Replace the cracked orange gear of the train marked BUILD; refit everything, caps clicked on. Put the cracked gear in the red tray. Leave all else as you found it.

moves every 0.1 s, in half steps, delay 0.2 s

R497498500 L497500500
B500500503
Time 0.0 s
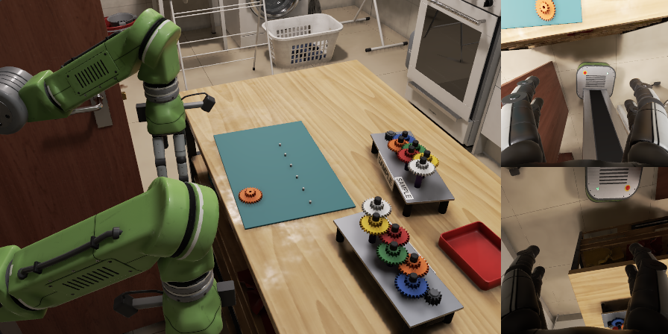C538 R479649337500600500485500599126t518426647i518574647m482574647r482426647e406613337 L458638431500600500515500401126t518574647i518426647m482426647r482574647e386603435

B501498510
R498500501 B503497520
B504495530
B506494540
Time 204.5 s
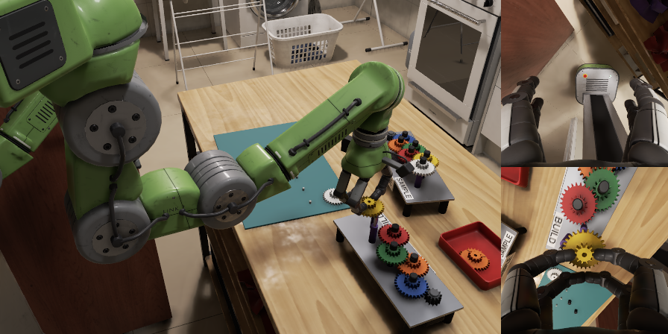C538 R549659422500600500429500429021t518482630i518519630m482506630r482495630e484620388 L409666473500600500590500456126t518574647i518426647m482426647r482574647e365631416

R504504492499504498500
R504504492499504498500
R505504493500504500500
R505502493
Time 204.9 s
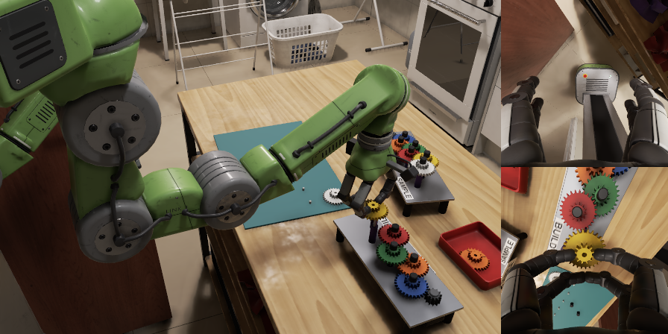C538 R551660420500600500427500431021t518482630i518519630m482506630r482495630e485620388 L409666473500600500590500456126t518574647i518426647m482426647r482574647e365631416

R503506495500502500500
R502508496
R499510498
R497508500
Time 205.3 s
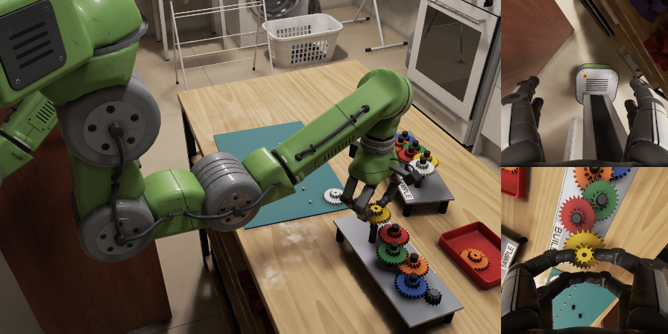C538 R552661419500600500426499433021t518482630i518519630m482506630r482495630e486621388 L409666473500600500590500456126t518574647i518426647m482426647r482574647e365631416

R497510500
R497510500
R497510500
R497510500
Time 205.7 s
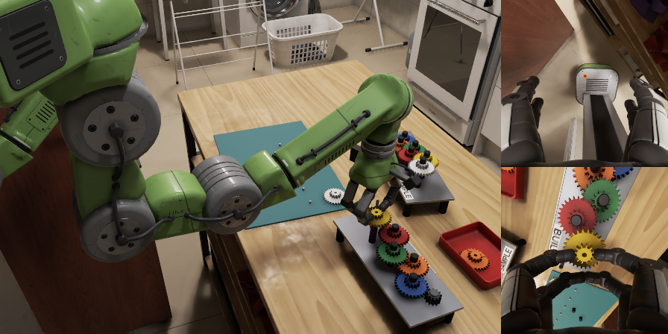C538 R552664419500600500426500433021t519482630i518519630m482506630r482495630e486623388 L409666473500600500590500456126t518574647i518426647m482426647r482574647e365631416

R497510500
R497508500502500499500
R497510500
R496510498
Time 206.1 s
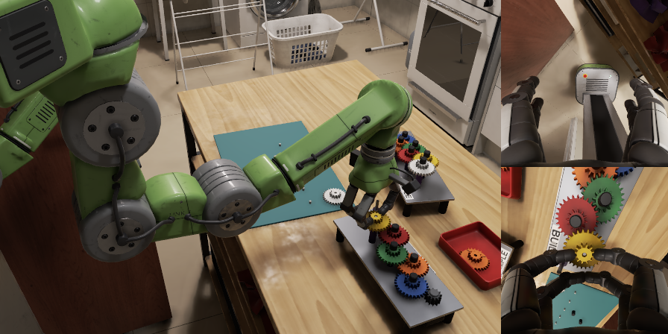C538 R552666419500600500426500433021t519482630i518519630m482506630r482495630e485624388 L409666473500600500590500456126t518574647i518426647m482426647r482574647e365631416

R497508500
hold
hold
hold
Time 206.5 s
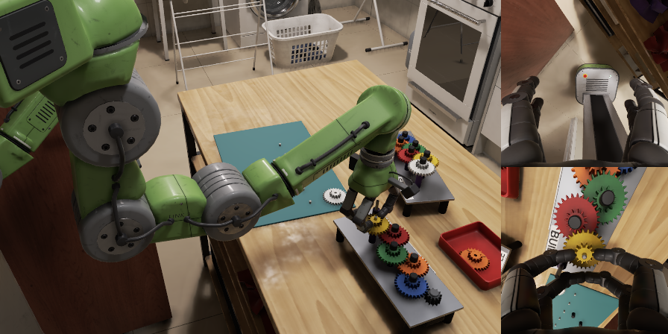C538 R552668419500600500426500433021t519482630i518519630m482506630r482495630e485625387 L409666473500600500590500456126t518574647i518426647m482426647r482574647e365631416

Rt500507497i500488495m500490494r500511494
Rt500503499i500495499m500495498r500505498
Rt500499500i500500501m500500501r500499500
Ri500501500m500501500
Rt500498500i500502500m500502500r500498500
Rt500498500i500503500m500503499r500498499
Rt500495500i500505500m500505499r500495499
Rt500495501i500506501m500511500r500489500
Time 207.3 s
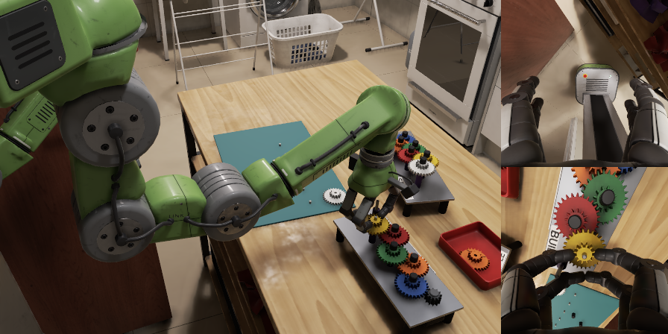C538 R552668419500600500426500433024t519480630i518520630m482508631r482493630e485625387 L409666473500600500590500456126t518574647i518426647m482426647r482574647e365631416

Ri500506501r500489500
Rt500498502i500505502r500492501
Rt500498502i500506501m500504500r500495500
Rt500493502i500510501m500507500r500493500
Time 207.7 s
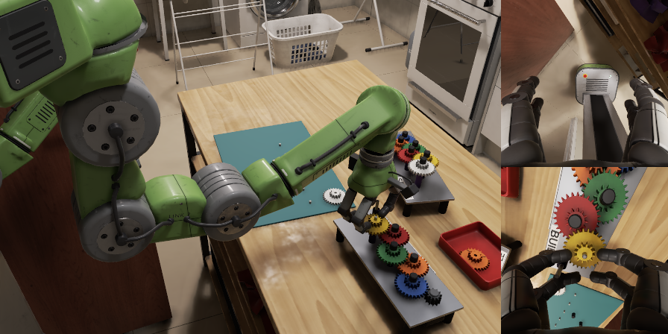C538 R552668420500600500426500433032t519476630i518525630m482518631r482483630e485625387 L409666473500600500590500456126t518574647i518426647m482426647r482574647e365631416

Rt500492501i500511501
Rt500492501i500509501
Ri500506501
R498488497t500498500i500497501
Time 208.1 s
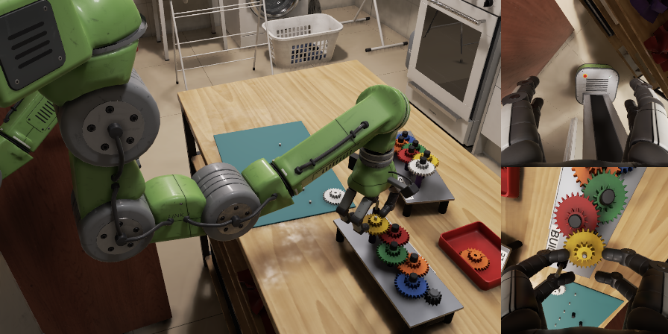C538 R552668420501600500426500433045t519471631i518533630m482524631r482476630e485625387 L409666473500600500590500456126t518574647i518426647m482426647r482574647e365631416

R496466498t500502500i500492500
R494448505t500504500i500491500
R487440513500498500500m500499500r500501501
R469454532500492500500t500506500i500495500
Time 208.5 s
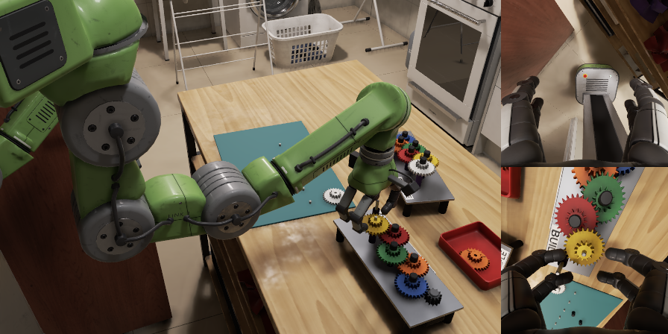C538 R552664419500600500426500433045t519470631i518531631m482525631r482475630e485622388 L409666473500600500590500456126t518574647i518426647m482426647r482574647e365631416

R448480557500484500500t500502499i500497499m500497499r500502499
R436504574498478501500t500504498i500494497m500493497r500507497
R433516579498478501500t500502500i500496500m500497500r500502500
R433524579500478500500i500499501m500501501r500499501
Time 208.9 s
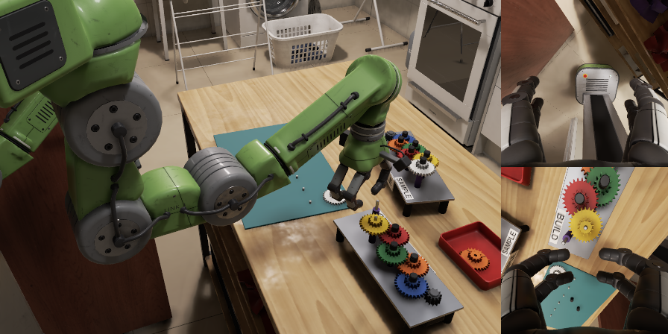C538 R545657428501600500431500427035t519475630i518526630m482524630r482477630e481619391 L409666472500600500590500456126t518574647i518426647m482426647r482574647e365631416

R431530578503480500500t500501500i500497500m500498500r500502500
R432532575501480502500t500500501i500499501m500500501r500500501
R432532575501478502500t500501500i500499500m500499500r500501500
R433532576502478499500t500503499i500496499m500496499r500504499
